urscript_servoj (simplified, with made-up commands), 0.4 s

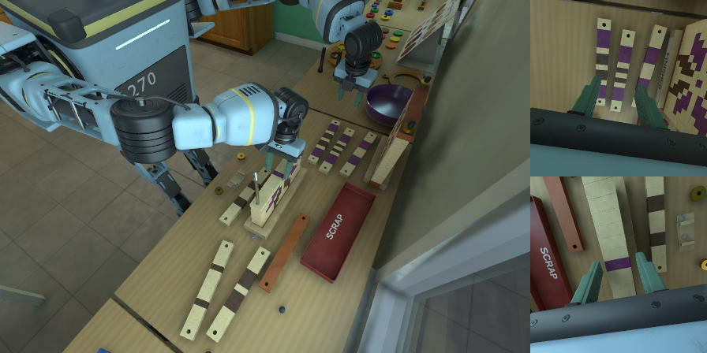R joints 103 0 -106 67 93 -87 -24, 502 -3 165, -1 -20 -98, -100 0 1, 48. L joints 114 35 -115 69 95 -82 -65, 582 337 224, 2 20 -98, 99 -12 0, 48. Torso joints 500. Base. Camera 700 -384 733, -31 49 -81, 86 51 -2
right: servoj([1.7907, -0.0018, -1.8432, 1.1621, 1.6169, -1.5124, -0.4156])
right: rq_move(143)
left: servoj([1.9820, 0.6159, -2.0017, 1.2122, 1.6588, -1.4323, -1.1264])
left: rq_move(143)
set_torso([0.500])
set_base([0.000, 0.000, 0.0000])

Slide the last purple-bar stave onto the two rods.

right: servoj([1.8730, 0.2458, -1.8529, 1.5943, 1.6175, -1.5074, -0.2433])
left: servoj([1.9809, 0.6160, -2.0019, 1.2110, 1.6590, -1.4317, -1.1275])
set_base([0.000, 0.000, 0.0001])
